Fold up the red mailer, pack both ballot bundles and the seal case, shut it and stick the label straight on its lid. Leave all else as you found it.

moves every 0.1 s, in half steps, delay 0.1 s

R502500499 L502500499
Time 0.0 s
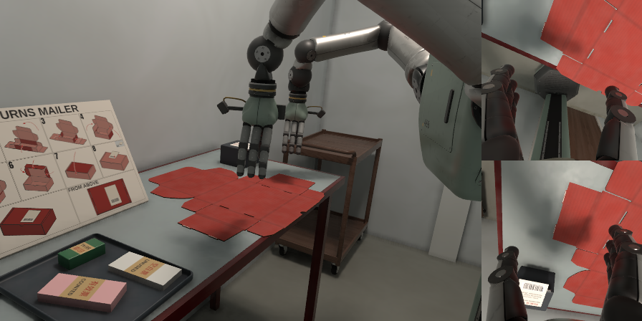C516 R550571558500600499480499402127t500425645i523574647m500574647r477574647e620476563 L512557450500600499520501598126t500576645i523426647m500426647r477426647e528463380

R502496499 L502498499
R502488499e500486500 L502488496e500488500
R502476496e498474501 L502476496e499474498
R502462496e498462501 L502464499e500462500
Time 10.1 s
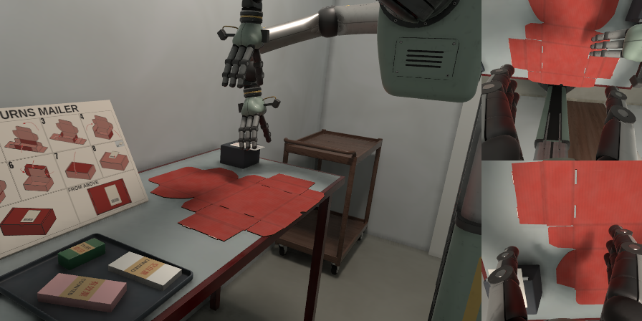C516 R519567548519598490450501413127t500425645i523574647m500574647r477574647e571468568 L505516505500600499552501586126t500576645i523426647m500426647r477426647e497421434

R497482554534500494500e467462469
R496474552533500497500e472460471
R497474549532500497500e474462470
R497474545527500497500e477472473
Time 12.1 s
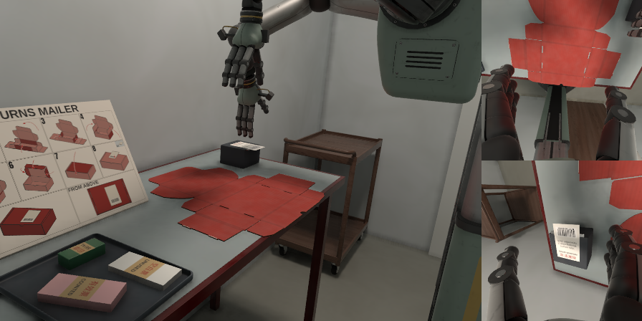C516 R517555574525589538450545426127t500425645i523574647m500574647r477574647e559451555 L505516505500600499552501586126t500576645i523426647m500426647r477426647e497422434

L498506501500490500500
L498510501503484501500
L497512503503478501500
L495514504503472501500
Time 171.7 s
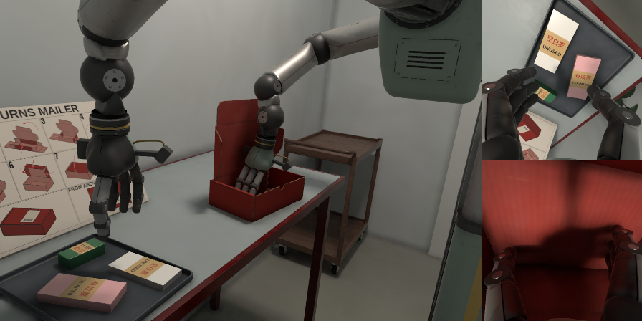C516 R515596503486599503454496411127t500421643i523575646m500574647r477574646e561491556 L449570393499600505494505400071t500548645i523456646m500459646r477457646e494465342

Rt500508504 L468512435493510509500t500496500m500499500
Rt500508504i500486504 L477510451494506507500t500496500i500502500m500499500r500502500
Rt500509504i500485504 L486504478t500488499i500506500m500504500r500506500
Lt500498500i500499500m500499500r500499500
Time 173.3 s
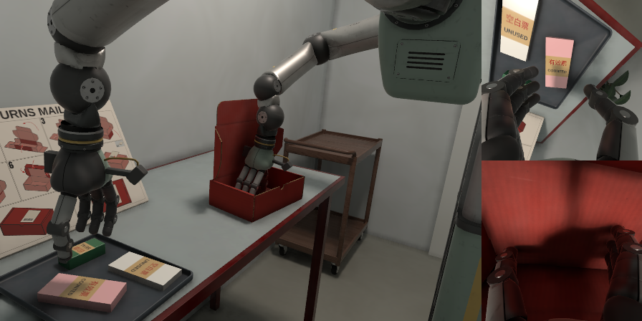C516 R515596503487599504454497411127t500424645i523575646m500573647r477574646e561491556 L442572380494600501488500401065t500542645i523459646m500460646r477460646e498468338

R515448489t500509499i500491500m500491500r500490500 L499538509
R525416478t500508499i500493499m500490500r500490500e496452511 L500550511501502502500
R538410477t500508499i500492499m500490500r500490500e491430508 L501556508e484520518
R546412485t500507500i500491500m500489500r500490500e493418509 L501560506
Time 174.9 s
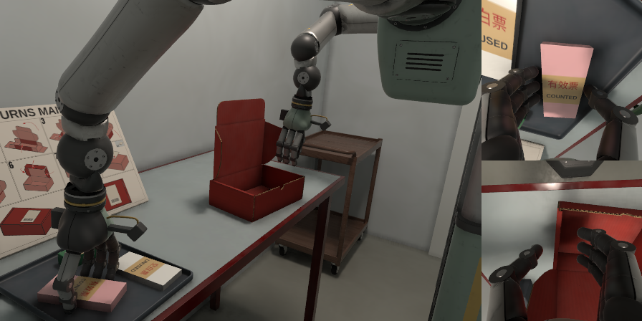C516 R543570514492600503451499413050t500463646i523530647m500530647r477530647e576467572 L441596383493600501486501401065t500542645i523458647m500460646r477460646e491476347

R502502504t500502500i500499500m500499500r500499500
Rt500505500
Rt500505500i500498500m500499500r500499500 Li500502500
R502502499t500501500i500501500m500501500r500501500
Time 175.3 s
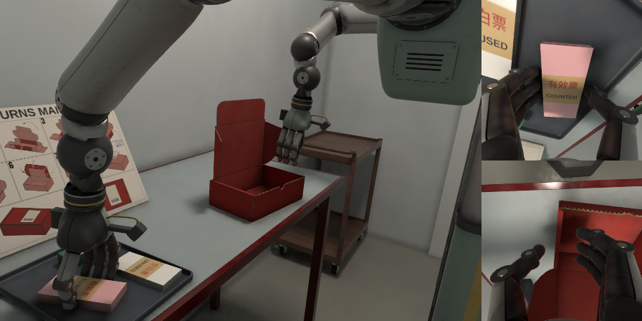C516 R543570514492600503451499413045t500467645i523529647m500529647r477529647e576467572 L441596383493600502486501401065t500542645i523458647m500460646r477460646e491476347

R508502503499502498500t500502500i500501500 Lt500498500m500502500r500502500
R535500526498504496500t500501500i500501500m500501500 Lt500495500i500505500m500505500r500505500
R563498551498502494500 L504500498t500491500i500509500m500509500r500509500
R570498561498492494500e587488541 L504484500t500495500i500511500m500505500r500505500
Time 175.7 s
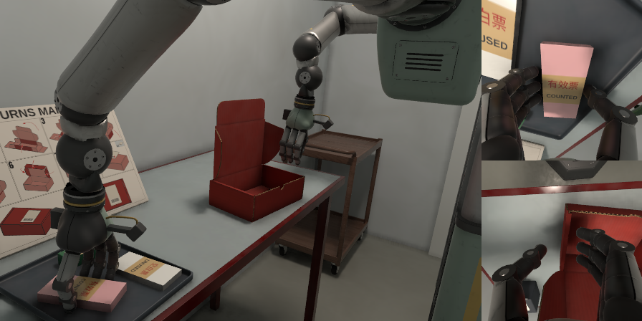C516 R547569518494600503449499414044t500469645i523529647m500529647r477529647e580467574 L441596383494600502485501401060t500540645i523460646m500463646r477463646e491476347

R565496561499478494500 L503464501t500499500i500505500m500505500r500505500
R547496549500468496500 L504434505t500499500i500499500m500501500r500501500
R535498535500464496500 L515414509500502500500t500492499i500501500m500503500r500503500
R523498527498464496500 L534414523500504500500t500485497i500505499m500505499r500505499
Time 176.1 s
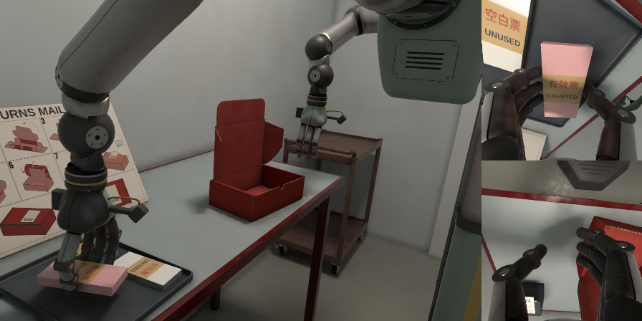C516 R559568530497600501465500406043t500469645i523529647m500529647r477529647e599465582 L442586383493600501485500401056t500539645i523465647m500466647r477466647e493473344

R518498523499464498500 L553428536500508500500t500482496i500508499m500507499r500507499
R517498523499462498500 L567444550499510498500m500508499r500508499
R516498522499462498500 L574458560499512498500i500509499m500509499r500509499
R515500520500464500500 L572472567500512500500e490490507
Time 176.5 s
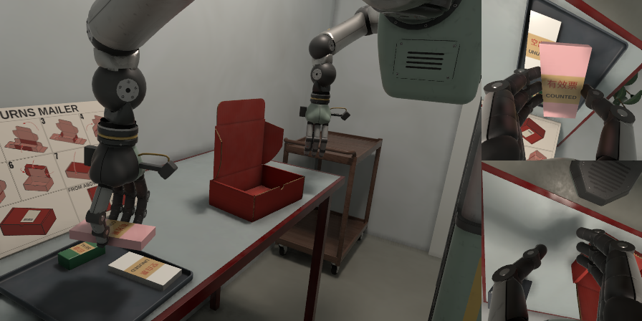C516 R563568535499600500493500400043t500469645i523529647m500529647r477529647e607465584 L453571392493600502479500402053t500536645i523465647m500465647r477466647e498470337

R514500518502464499500 L572482571500512500500e482490519
R514498518501462497500 L569492575499512498500e472492532
R512498519499464498500 L567500576499512498500e464496544
R512498519499464498500 L566502578502512499500e461496552
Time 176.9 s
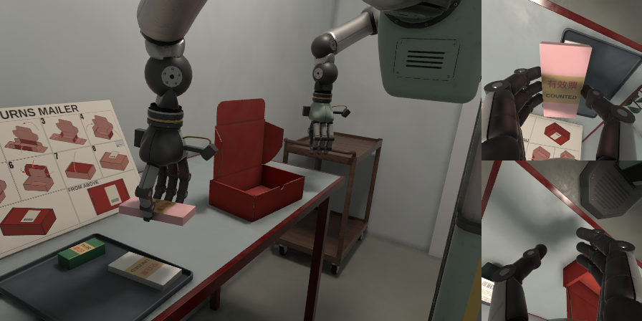C516 R566567539500600500521500402043t500469645i523529647m500529647r477529647e613464585 L468568408493600502470500405053t500536645i523465647m500466647r477466647e495468341

R513498516499464498500 L569502579502512499500
R513500514500470500500 L567500580502512499500
R508500509500480500500 L569502579500512500500
R506500504500490500500 L565504576500512500500
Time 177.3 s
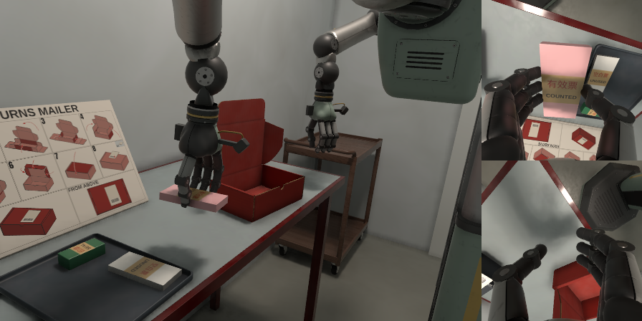C516 R568566543500600500543500410043t500469645i523529647m500529647r477529647e618464585 L483568425494600503462500408053t500536645i523465647m500466647r477466647e486467354

L566502578501512497500e460498595
R502502499 L568502577502512499500e464496603
L567502576500512500500
L566502578500512500500
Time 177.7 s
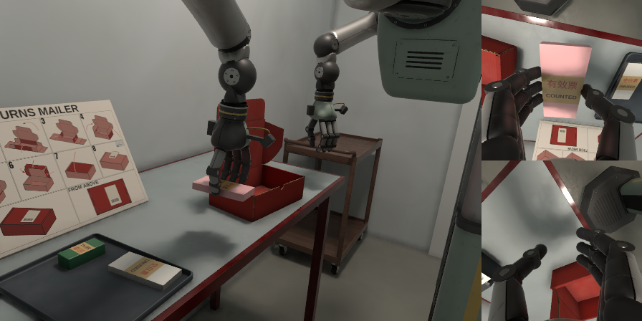C516 R568566543500600500546500411043t500469645i523529647m500529647r477529647e619463585 L497568442494600503454500411053t500536645i523465647m500466647r477466647e477467375

L563502580502512499500e486502615
Re497494499 L558504584502512499500e495484626
L549506588500512500500e506488626
L534510594500512500500e513498612
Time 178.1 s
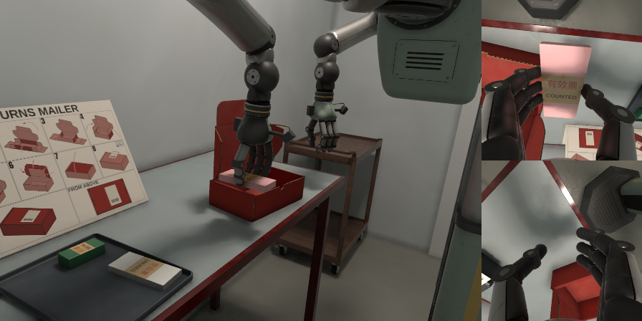C516 R568566543500600500546500411043t500469645i523529647m500529647r477529647e619463585 L510569460494600504446500416053t500536645i523465647m500466647r477466647e474467401

L521514595501512497500
L511514596502512499500
L505516593502512499500
L502514575500510500500
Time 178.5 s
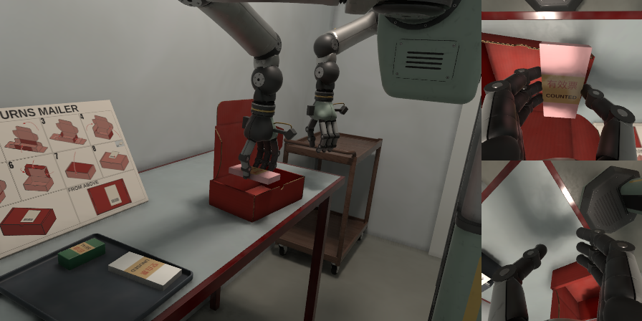C516 R568566543500600500546500411043t500469645i523529647m500529647r477529647e619463585 L514572481495600504438500421053t500536645i523465647m500466647r477466647e478468423

L500510556501508502500
L499504529
hold
hold
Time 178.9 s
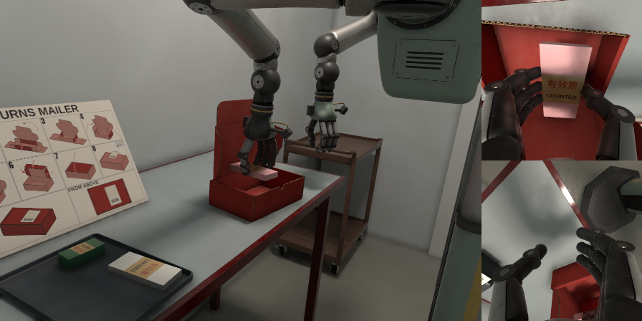C516 R568566543500600500546500411043t500469645i523529647m500529647r477529647e619463585 L514573492495600504435500424053t500536645i523465647m500466647r477466647e482470433

hold
hold
hold
R501500497
R500500496 L501502493
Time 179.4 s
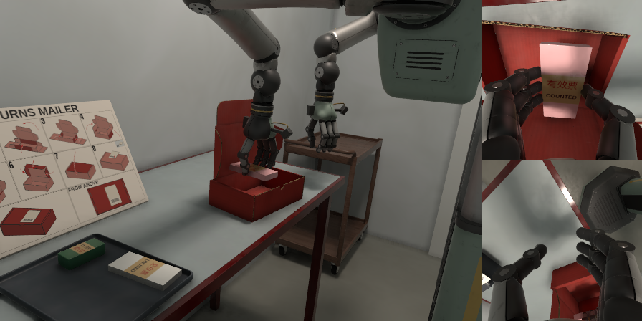C516 R568566543500600500546500411043t500469645i523529647m500529647r477529647e619463585 L514573492495600505435500424053t500536645i523465647m500466647r477466647e482470433

hold
hold
L500500500
hold
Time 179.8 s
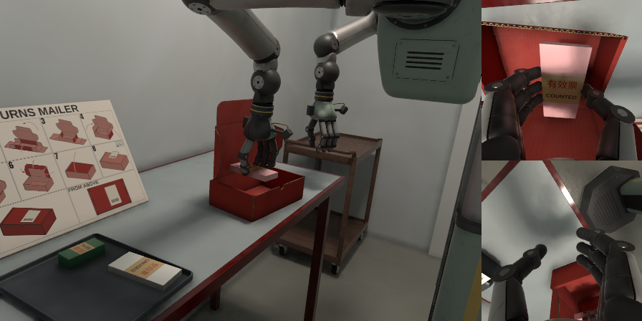C516 R568566543500600500546500411043t500469645i523529647m500529647r477529647e619463585 L514573491495600505435500424053t500536645i523465647m500466647r477466647e482470433

L500506500
L497522499
L496538500e502516504
L496550500
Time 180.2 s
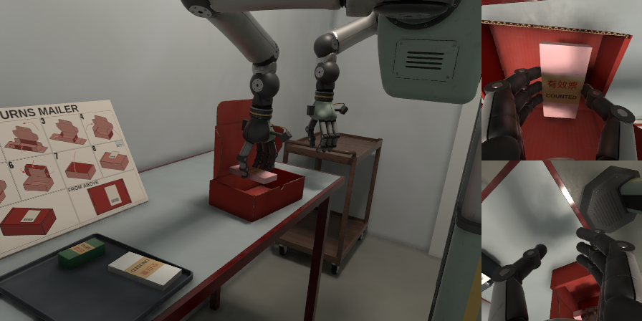C516 R568566543500600500546500411043t500469645i523529647m500529647r477529647e619463585 L513577491495600505435500424053t500536645i523465647m500466647r477466647e482472433

L496556502
L500560500
L502556499
L501546497
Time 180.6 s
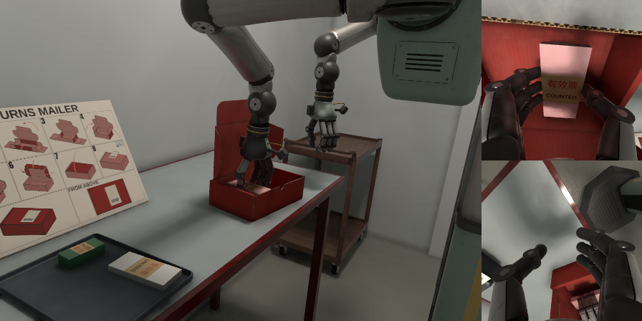C516 R568566543500600500546500411043t500469645i523529647m500529647r477529647e619463585 L513589492495600504435500424053t500536645i523465647m500466647r477466647e483479434

L501534497
L501526497
L501518497
hold
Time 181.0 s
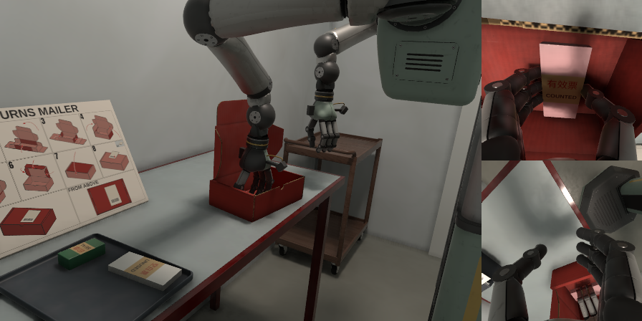C516 R568566543500600500546500411043t500469645i523529647m500529647r477529647e619463585 L513596492495600504435500424053t500536645i523465647m500466647r477466647e484484435

hold
Lt500488498i500507499m500508498r500508498
Lt500495500i500503500m500503500r500503500
Lt500501500i500499500m500499500r500499500
hold
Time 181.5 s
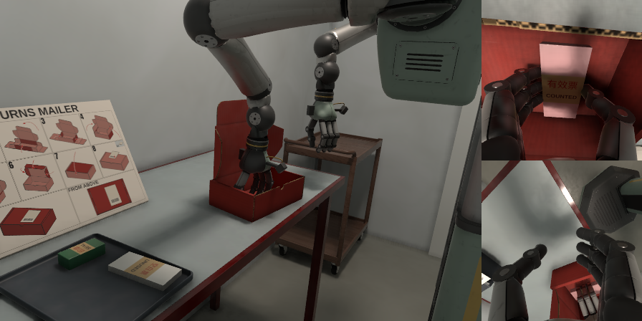C516 R568566543500600500546500411043t500469645i523529647m500529647r477529647e619463585 L513596492495600505435500424054t500537645i523465647m500466647r477466647e484485435

Li500499500m500499500r500499500
Lt500500499i500499500m500499500r500499500
Lt500502500i500497500m500497500r500497500
Lt500505500i500495500m500495500r500494500
Lr500495500
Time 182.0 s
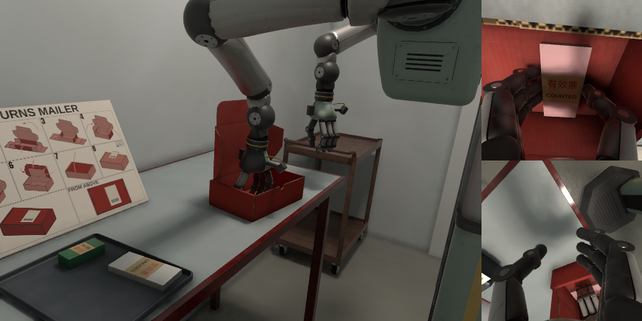C516 R568566543500600500546500411043t500469645i523529647m500529647r477529647e619463585 L513596492495600505435500424058t500539645i523463647m500463647r477464647e484485435

Lt500503500
L502498499
L503478497e498480501
L503450497
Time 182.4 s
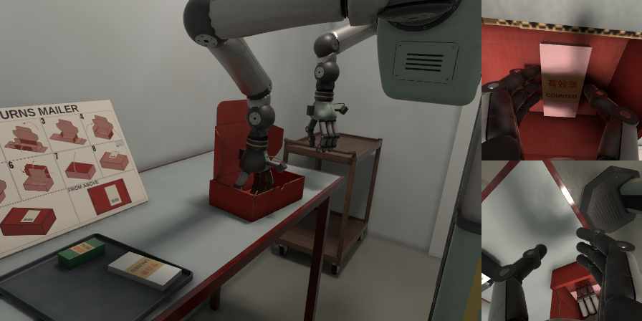C516 R568566543500600500546500411043t500469645i523529647m500529647r477529647e619463585 L513596492495600505435500424065t500543645i523459647m500459647r477459647e484485435

L503424492
L505408481500498500500
L503412457500496500500
L504432429499494498500e476450443
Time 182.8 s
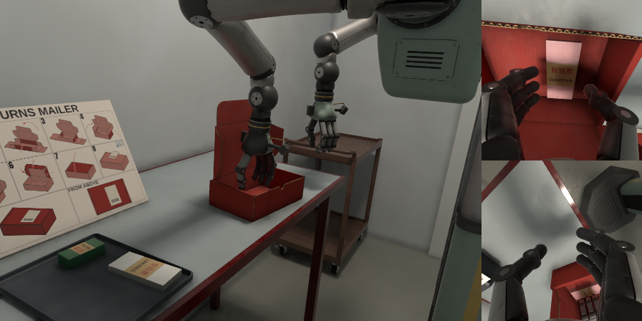C516 R568566543500600500546500411043t500469645i523529647m500529647r477529647e618463585 L513581490495600505435501424066t500543645i523459647m500459647r477459647e482475432

L501458406497494499500
L497478397498494501500
L488492396500492500500
L475496396500492500500
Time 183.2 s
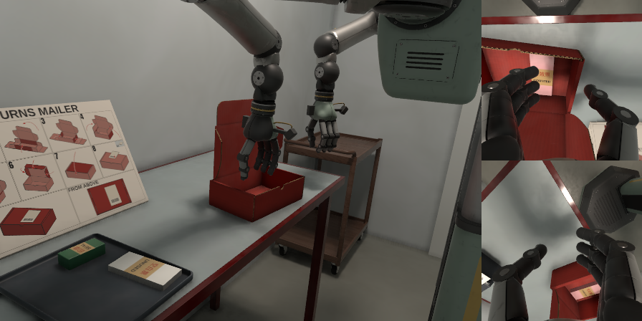C516 R568566543500600500546500411043t500469645i523529647m500529647r477529647e619463585 L513570472494600505439500421066t500543645i523459647m500459647r477459647e477467417

L458500403500492500500e491486384
L443502409498492501500
L437504414497492499500
L433506416499492498500
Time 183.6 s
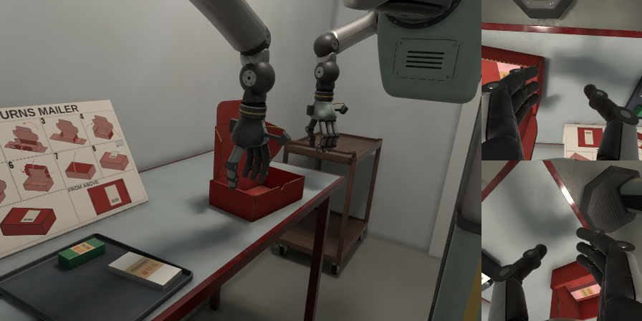C516 R568566543500600500546500411043t500469645i523529647m500529647r477529647e618463585 L504569451494600505444500417066t500543645i523459647m500459647r477459647e474465392

L431506416500492500500
L432506418499494503500
L433506420498492501500e535500409
L430506419500492500500e541496413
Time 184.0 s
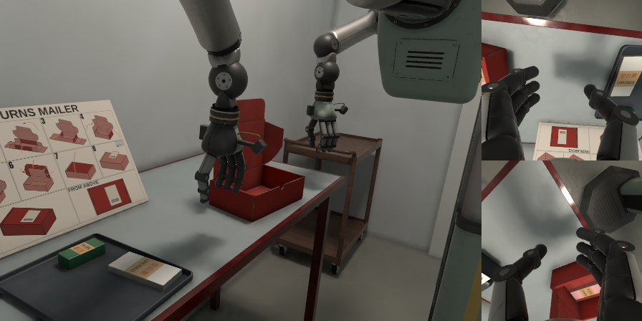C516 R568566543500600500546500411043t500469645i523529647m500529647r477529647e619463585 L489570433494600504448500414066t500543645i523459647m500459647r477459647e480466367

L430506417501492502500
L431506416498492501500
L431504416498492501500
L433504420500492500500
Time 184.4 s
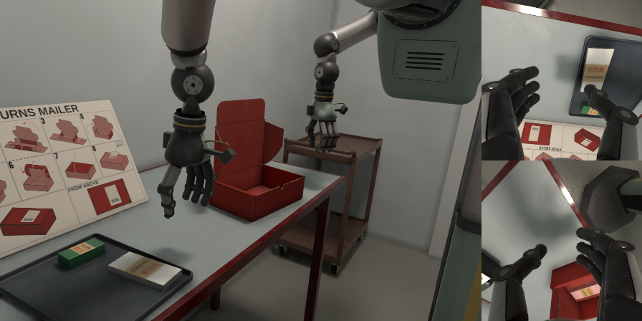C516 R568566543500600500546500411043t500469645i523529647m500529647r477529647e619463585 L474571416495600503454500411066t500543645i523459647m500459647r477459647e489466349

R502502499 L447504433501494502500
L462504451499496503500
L479502472
hold
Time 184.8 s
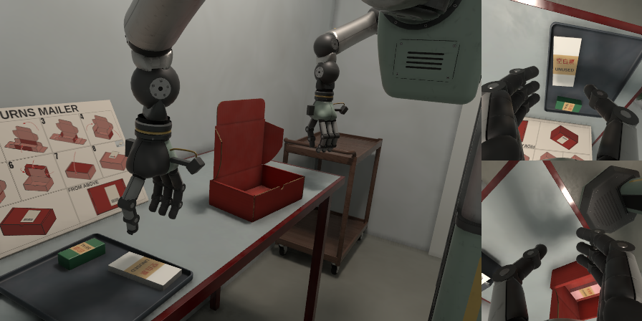C516 R568566542500600500546500411043t500469645i523529647m500529647r477529647e619463585 L462572401494600503458501409066t500543645i523459647m500459647r477459647e496468340

hold
hold
hold
hold
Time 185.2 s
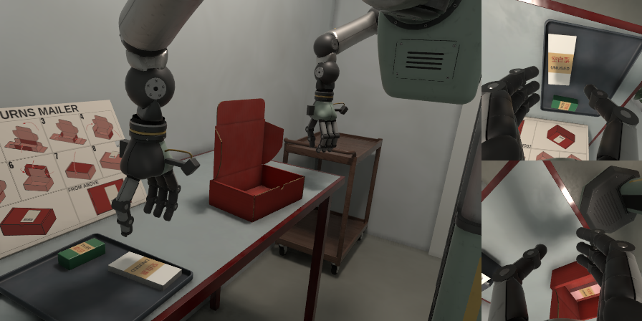C516 R568566543500600500546500411043t500469645i523529647m500529647r477529647e618463585 L461572400494600503458500409066t500543645i523459647m500459647r477459647e496468340

hold
L503500501
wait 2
L500502500
L500504500
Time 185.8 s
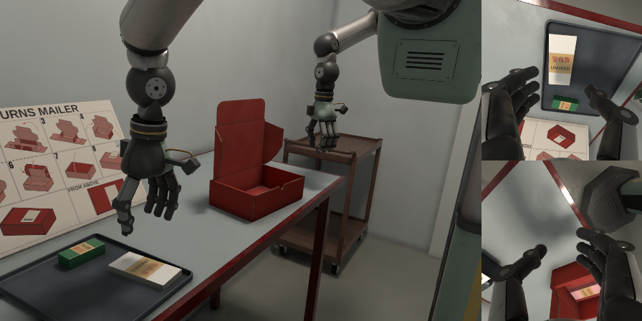C516 R568566543500600500546500411043t500469645i523529647m500529647r477529647e618463585 L461572400494600503458500409066t500543645i523459647m500459647r477459647e496468340

L499516494494500501500
L497534488485498500500
L495556483478498501500
L491570480475498502500
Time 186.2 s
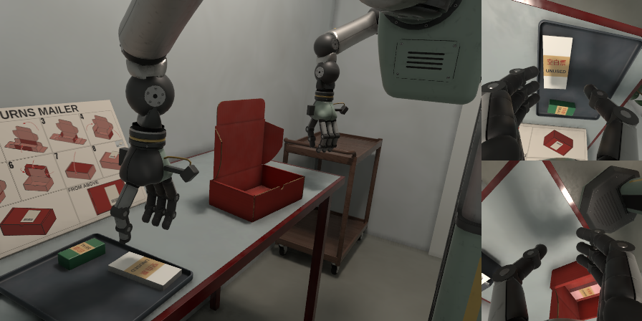C516 R568566543500600500546500411043t500469645i523529647m500529647r477529647e618463585 L460577399494600496458493409066t500543645i523459647m500459647r477459647e493468343

L496572485481500502500
L499562494492500501500
L503546497
L503528497
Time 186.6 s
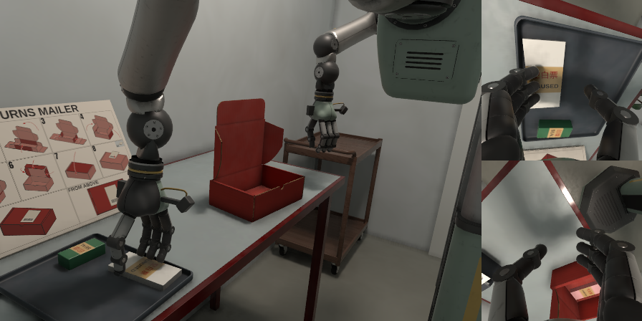C516 R568566543500600500546500411043t500469645i523529647m500529647r477529647e618463585 L459591396493598484459483410066t500543645i523459647m500459647r477459647e486473354

L497514488
L492514475r500499500
L488512466m500499500
L486510462e511510484
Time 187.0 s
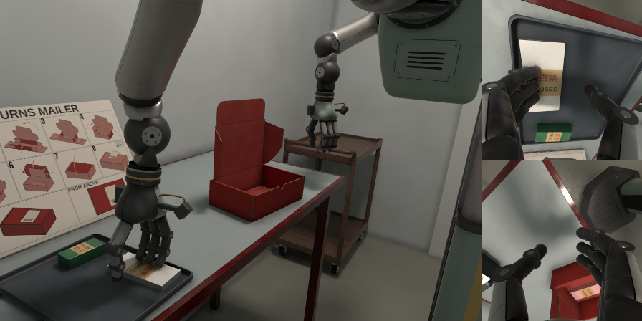C516 R568566543500600500546500411043t500469645i523529647m500529647r477529647e618463585 L458592394493599486459485410067t500543645i523458646m500458646r477458646e486474353

L492498471e511508484
L500484485496500502500m500502500
L506482508509500501500i500502500r500501500
L512488523520500500500i500501500
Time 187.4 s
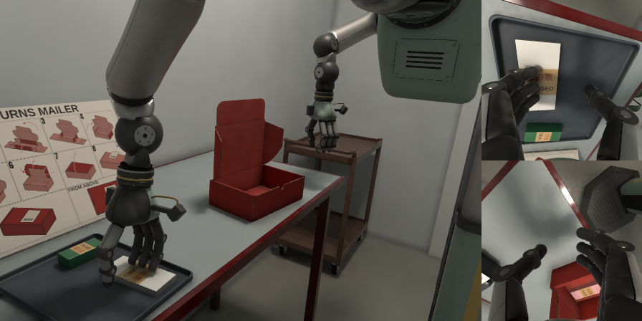C516 R568566542500600500546500411043t500469645i523529647m500529647r477529647e618463585 L457590390494599486459485410066t500543645i523458647m500459646r477459647e489475349

L515494524524502501500
L514496522522502499500
L508498514513500501500
hold
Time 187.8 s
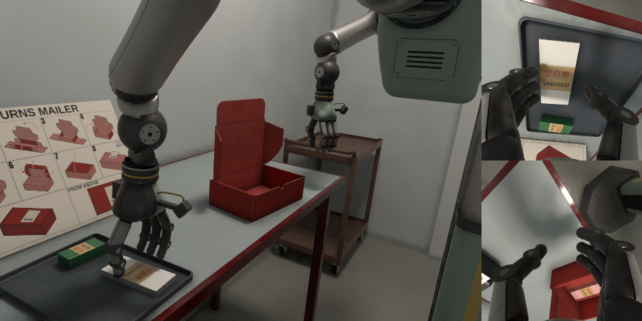C516 R568566542500600500546500411043t500469645i523529647m500529647r477529647e618463585 L459589396494600502458499409066t500543645i523459647m500459646r477459647e494474343

hold
hold
L505522502502502499500
L507542506502504499500
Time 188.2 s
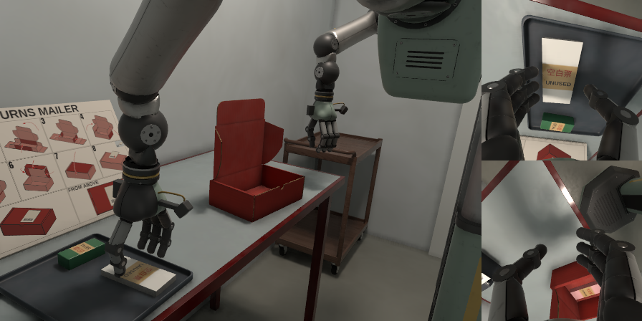C516 R568566543500600500546500411043t500469645i523529647m500529647r477529647e618463585 L459589396494600503458500409066t500543645i523459647m500459646r477459646e494474342

L504542505
L502530504
L502514499
L504506498
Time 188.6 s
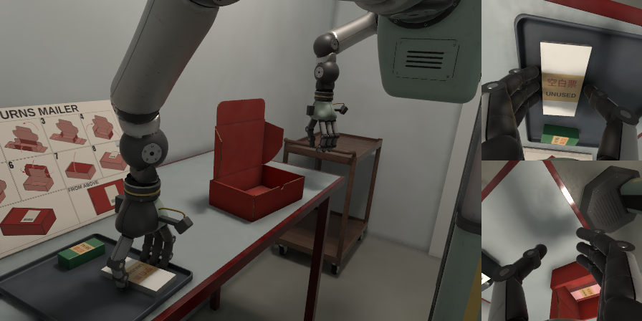C516 R568566543500600500546500411043t500469645i523529647m500529647r477529647e618463585 L460596397494600504457501410066t500543645i523460646m500459646r477459646e492477345

hold
L504506498498500501500i500499501
hold
Lt500498500i500502501m500502500r500502500
Lt500495500i500505500m500505500r500505500
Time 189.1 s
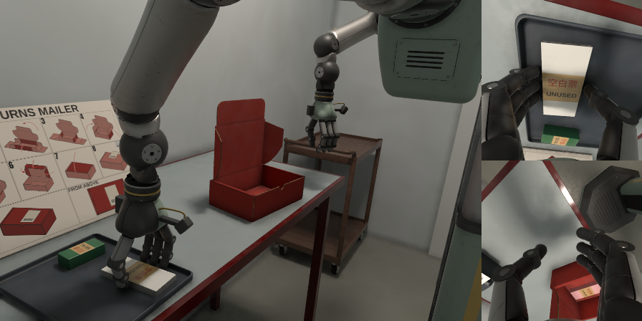C516 R568566543500600500546500411043t500469645i523529647m500529647r477529647e618463585 L460596397495600504457501410066t500543645i523460646m500459646r477459646e492477345

Lt500491500m500509500r500508500
Lt500495500m500505500r500505500
Lt500495500i500505500m500505500r500505500
Lt500501500i500505501m500499500r500499500
Lr500499500
hold
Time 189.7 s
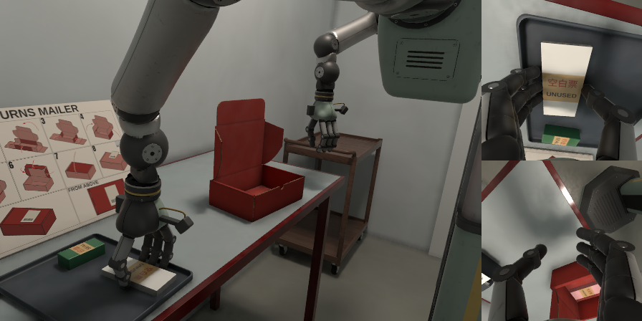C516 R568566543500600500546500411043t500469645i523529647m500529647r477529647e618463585 L460596398495600504457501410057t500539645i523462646m500464646r477464647e492477345

Li500505500
hold
Lt500499500i500501500
Lt500493499i500503500m500503500r500503500
Lt500487498i500506500m500506499r500507499
Lt500484497i500509500m500509499r500509499
L502502495
L502488495t500486497i500510499m500511498r500511498
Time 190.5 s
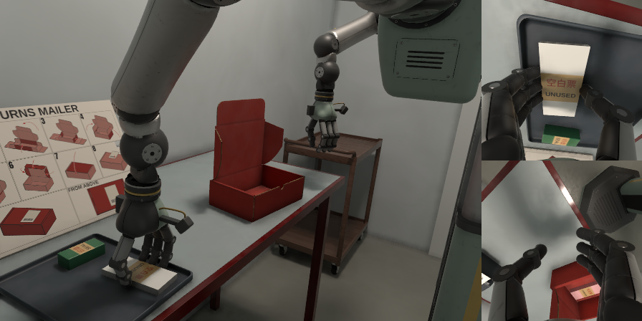C516 R568566543500600500546500411043t500469645i523529647m500529647r477529647e618463585 L460596398495600504457501410053t500535645i523463646m500464646r477464647e492477345

L502468499
L506436504t500485497i500508499
L515412509m500510499r500510499
L534414523500504500500
